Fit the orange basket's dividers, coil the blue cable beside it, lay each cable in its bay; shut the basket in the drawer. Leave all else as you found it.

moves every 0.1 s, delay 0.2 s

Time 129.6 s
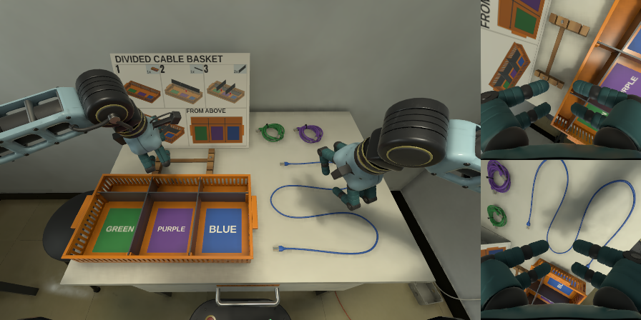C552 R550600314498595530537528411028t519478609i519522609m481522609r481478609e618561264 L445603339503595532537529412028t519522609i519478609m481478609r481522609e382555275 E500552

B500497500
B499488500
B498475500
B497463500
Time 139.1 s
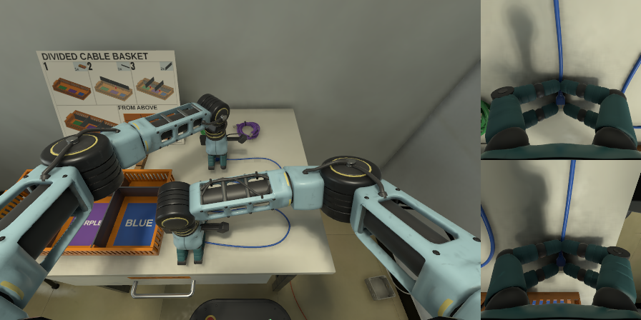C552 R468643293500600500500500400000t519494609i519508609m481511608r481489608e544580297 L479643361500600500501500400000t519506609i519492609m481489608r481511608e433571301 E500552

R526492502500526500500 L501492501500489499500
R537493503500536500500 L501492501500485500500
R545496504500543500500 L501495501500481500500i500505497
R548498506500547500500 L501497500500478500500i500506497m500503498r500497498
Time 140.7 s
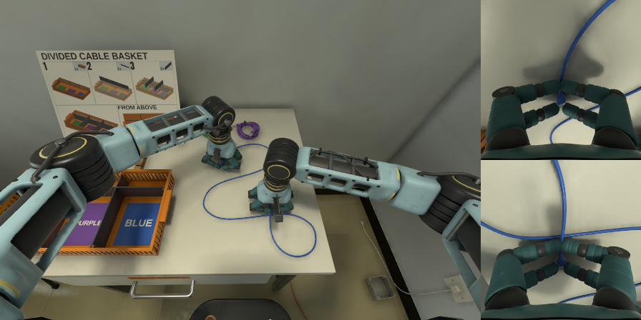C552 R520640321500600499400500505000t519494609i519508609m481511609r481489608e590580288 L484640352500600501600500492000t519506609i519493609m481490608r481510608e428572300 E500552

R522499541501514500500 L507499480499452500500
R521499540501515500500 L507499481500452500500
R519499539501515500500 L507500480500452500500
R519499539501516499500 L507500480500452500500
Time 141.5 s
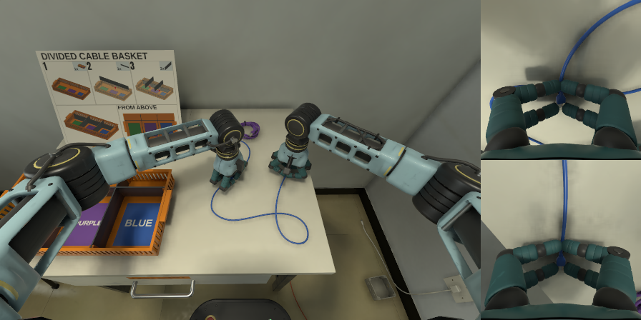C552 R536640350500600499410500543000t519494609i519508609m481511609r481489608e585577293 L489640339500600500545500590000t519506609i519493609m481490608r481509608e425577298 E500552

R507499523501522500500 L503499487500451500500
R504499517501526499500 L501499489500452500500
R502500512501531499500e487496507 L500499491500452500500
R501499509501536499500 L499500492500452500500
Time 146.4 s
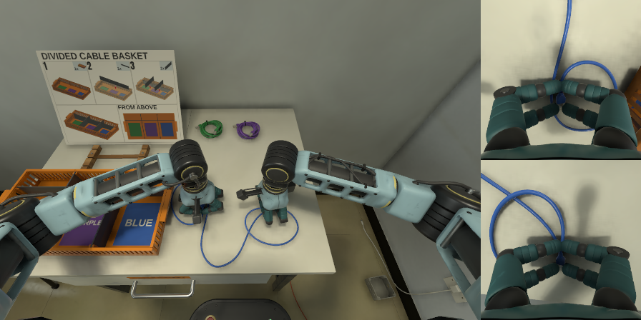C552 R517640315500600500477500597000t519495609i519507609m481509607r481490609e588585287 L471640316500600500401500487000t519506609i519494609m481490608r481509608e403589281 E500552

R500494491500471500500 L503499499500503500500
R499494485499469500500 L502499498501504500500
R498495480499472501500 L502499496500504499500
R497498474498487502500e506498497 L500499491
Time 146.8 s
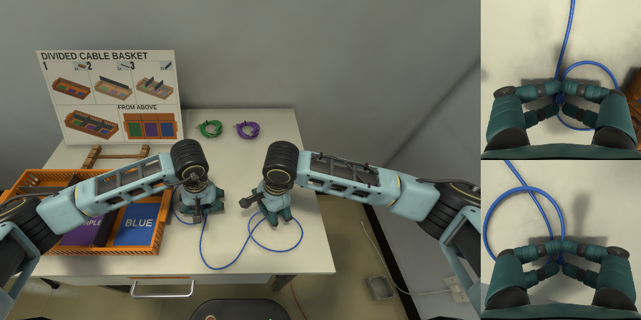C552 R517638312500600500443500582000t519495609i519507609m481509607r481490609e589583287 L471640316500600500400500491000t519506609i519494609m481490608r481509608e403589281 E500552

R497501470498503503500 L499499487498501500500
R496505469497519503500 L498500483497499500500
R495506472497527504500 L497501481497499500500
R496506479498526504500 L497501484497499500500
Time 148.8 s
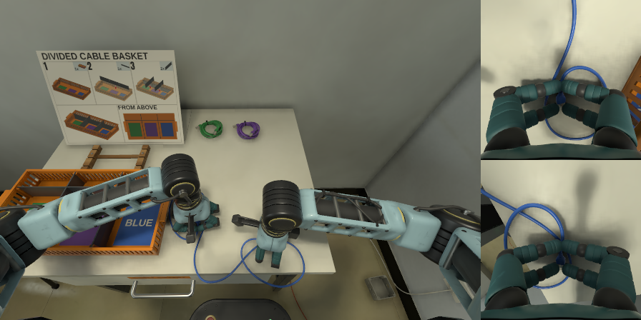C552 R515640290500600500527500596000t519495609i519507609m481509607r481490609e590593280 L468640304501600495401500484000t519506609i519494609m481490608r481509608e398590276 E500552

hold
hold
R501502499502499505500 L500502496500499501500
R501504500503497509500 L501504493
R504505501503489508500 L502504490501498500500e501508493
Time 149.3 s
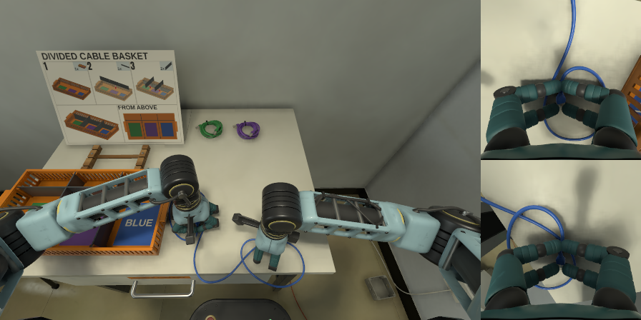C552 R515640290499600500530500595000t519495609i519507609m481509607r481490609e591593279 L468640303501600495401500483000t519506609i519494609m481490608r481509608e398590275 E500552

R506503501501480504500 L502502490501498500500e503512490
R507502502500474500500 L501501491e504514488
R507502503500472499500r500510492 L501501492e504513490
R508502504500471499500 L502501493501499500500e504511491
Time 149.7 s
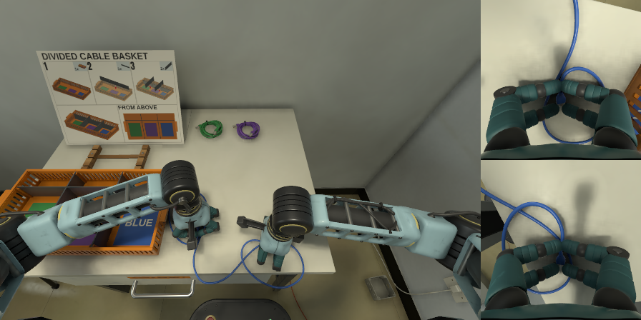C552 R516641291492600501515500599000t519495609i519507609m481509607r481490608e595590277 L469641301501600495402500481000t519506609i519494609m481490608r481509608e399594273 E500552

R508501505500471499500 L503500494e504509493
R507501505500470498500 L503500494e504507495
R506501507501470498500 L503500496501500501500e504506497
R505501511501470499500 L503500497e504505498
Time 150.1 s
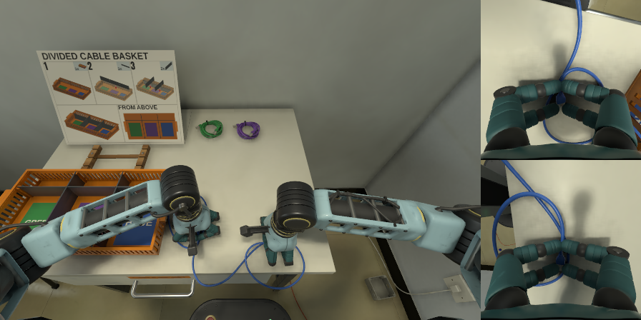C552 R519641292494600498475500597000t519495609i519507609m481509607r481490608e597587279 L470642298501600496402500481000t519506609i519494609m481490608r481509608e400597270 E500552

R505501516501471499500 L504500498
R505501519500472499500 L505500498501501500500
R504501522501473499500 L505500498
R503501523501475499500 L505500498
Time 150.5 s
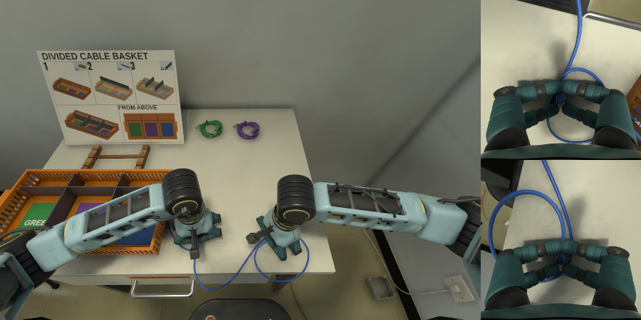C552 R520641296496600498446500584000t519495609i519507609m481509607r481490608e597584281 L471642298500600497402500481000t519506609i519494609m481490608r481509608e402599270 E500552

R503501524501477500500 L505500499500501500500
R503501524501478500500 L505500499500502500500
R502501523501480500500 L505500499
R502501520501483500500 L504500499501501500500
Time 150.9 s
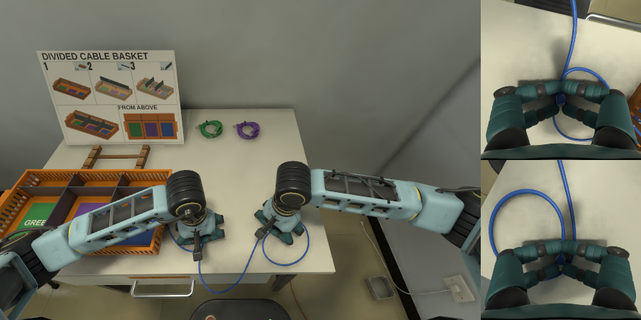C552 R521641304498600498423500564000t519495609i519507609m481509607r481490608e595582284 L472642297500600498402500482000t519506609i519494609m481490608r481509608e403599270 E500552

R501501516500487500500 L503500499501501500500
R501501509500492500500
hold
L500500500
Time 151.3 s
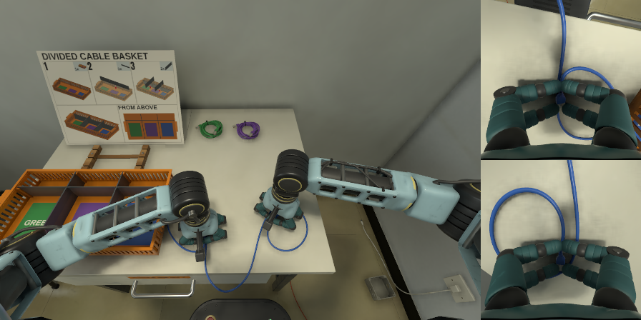C552 R522641311499600498412500548000t519495609i519507609m481509607r481490608e594580286 L474642297500600499401500484000t519506609i519494609m481490608r481509608e404600271 E500552

hold
hold
Rt500508493
hold
hold
L500501500
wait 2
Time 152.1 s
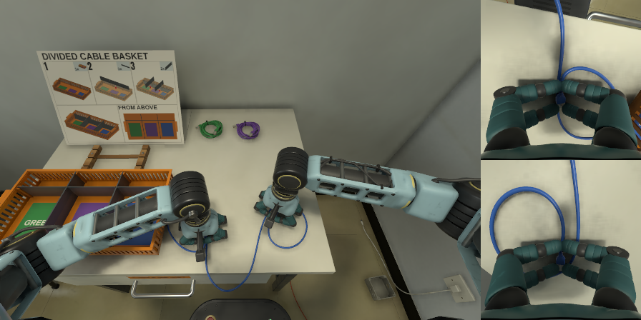C552 R522641312499600498411500546000t519495609i519507609m481509607r481490608e594580286 L474642297500600499401500484000t519506609i519494609m481490608r481509608e404600271 E500552

L497501499499501500500
L494501498499502500500
L492501498499502500500
L491501498500502500500
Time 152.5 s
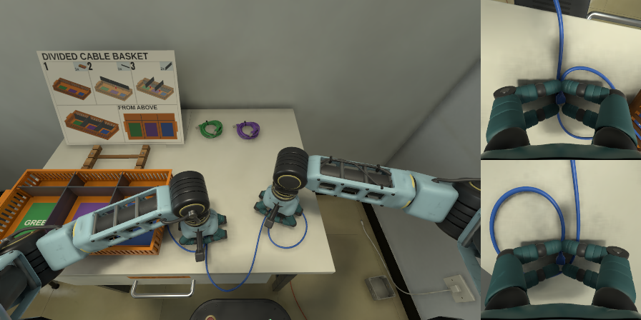C552 R522641312499600498411500546000t519495609i519507609m481509607r481490608e594580286 L473642297500600498401500485000t519506609i519494609m481490608r481509608e403599271 E500552

L494501498500502500500
R500501500
L499501499
hold
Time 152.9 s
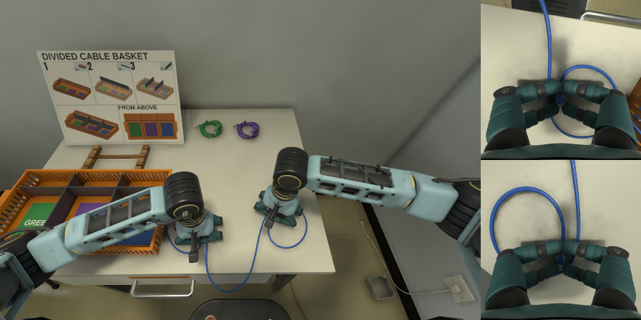C552 R522641312499600498411500546000t519495609i519507609m481509607r481490608e594580286 L471642297500600499401500487000t519506609i519494609m481490608r481509608e401598270 E500552

hold
R500500499 L500500499
hold
hold
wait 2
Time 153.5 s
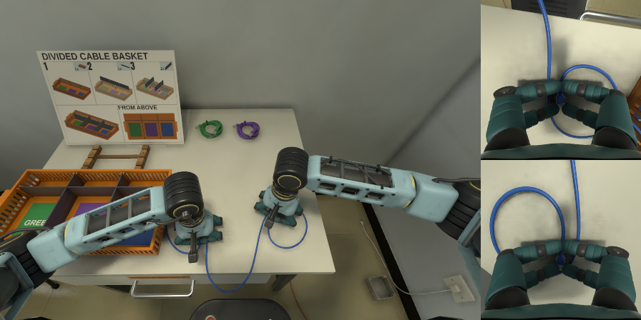C552 R522641312499600498411500546000t519495609i519507609m481509607r481490608e594580286 L471642297500600498401500487000t519506609i519494609m481490608r481509608e401598269 E500552

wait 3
Rt500508494i500489491 Lr500491493
Rt500502496i500495494m500497497r500505496 Lt500498496i500504495m500504496r500496496
Rt500491499i500506498m500506500r500496499 Lt500508499i500493499m500495500r500505500
Rt500486500i500513500m500512502r500490501 Lt500513499i500486500m500489501r500511501
Rt500486501i500515501m500513503r500488502 Lt500514501i500485501m500488502r500512502
R500499499i500510501m500508502
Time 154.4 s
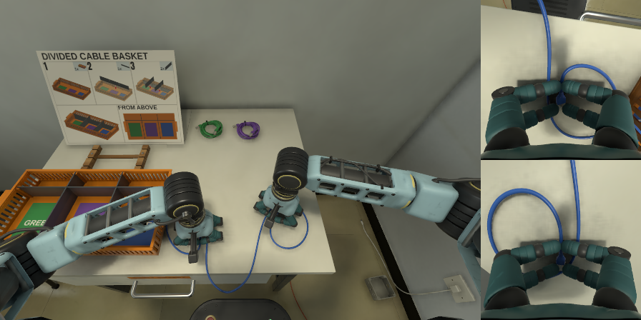C552 R522642311499600498411500546007t519488608i519511608m481513607r481487607e594580286 L471642296500600498401500487007t519513608i519489608m481487608r481513608e401598269 E500552

Rr500496501 Lt500504500i500495500m500496500
Lm500499500r500501500
hold
hold
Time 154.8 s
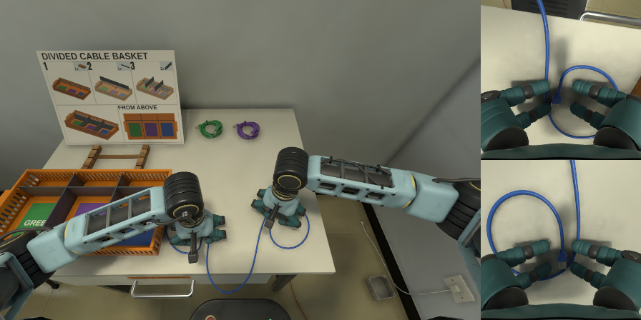C552 R522641311499600498411500546026t519479609i519521609m481521609r481479609e594580286 L471642296500600498401500487027t519522609i519479609m481479609r481521609e401598269 E500552

R500494500501500499500 L500493500
R500488500502498499500 L500486500501502500500
R499482501502490499500 L501480500502511500500
R499480501501480499500 L502479500501522500500
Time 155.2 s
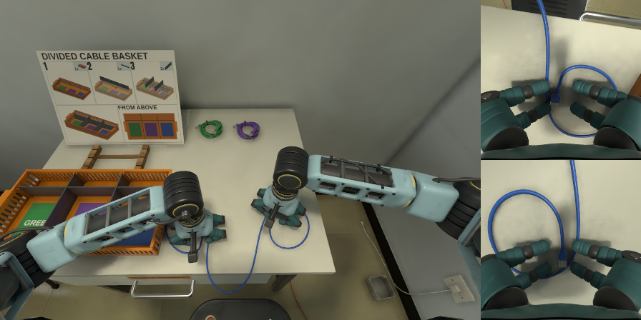C552 R522640312499600499411500546026t519479609i519521609m481521609r481479609e594579286 L471640297500600499401500488027t519522609i519479609m481479609r481521609e401598270 E500552

R500483501501468499500 L503483500501537500500
R500489501500459500500 L502489500500548500500
R500493501500454500500 L502493500500554500500
R500495501500452500500 L501494500500556500500
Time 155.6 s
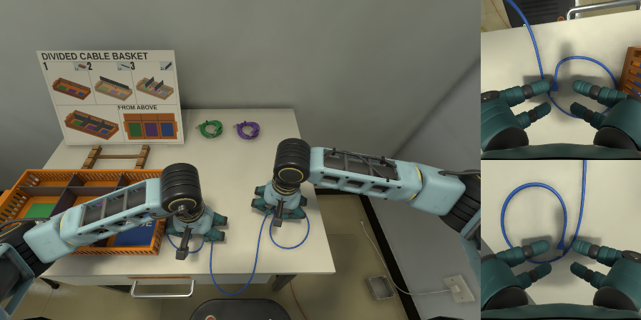C552 R522634312500600500400500506026t519479609i519521609m481521609r481479609e594576288 L472633297500600500406500535027t519522609i519479609m481479609r481521609e401594274 E500552

R500495502500451500500 L501495500500557500500
R500495501500451500500 L501495500500557500500
R500496501500451500500 L502496500500557500500
R500496501500451500500e500489504 L502496500500557500500
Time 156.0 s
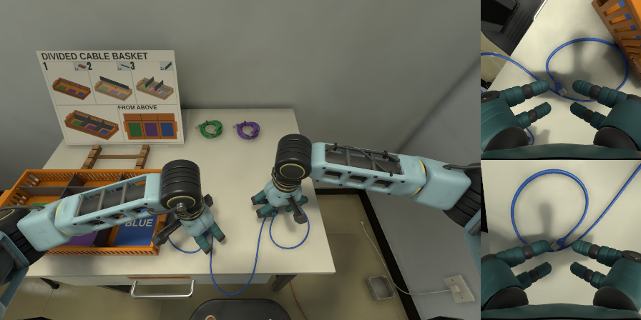C552 R522632313500600500411500455026t519479609i519521609m481521609r481479609e595573289 L472632297500600500444500583027t519522609i519479609m481479609r481521609e399589278 E500552

R500496502501452500500 L502496500500557500500
R500496502501452500500 L501496500500557500500
R500496501500451500500 L501496500500557500500
R500496501500451500500 L501496500500557500500
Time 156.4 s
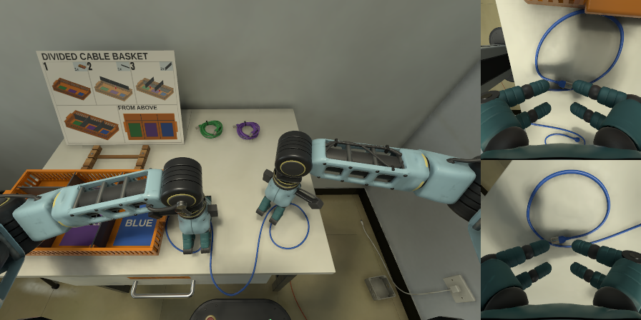C552 R522631314499600501453500412026t519479609i519521609m481521609r481479609e595570290 L473631297500600500512500599027t519522609i519479609m481479609r481521609e399585281 E500552

R500496501500451500500 L501496500500556500500
R501496501501452500500 L501497500500556500500
R500496501501452500500 L501497500500557500500
R500496501500453500500 L501496500500555500500
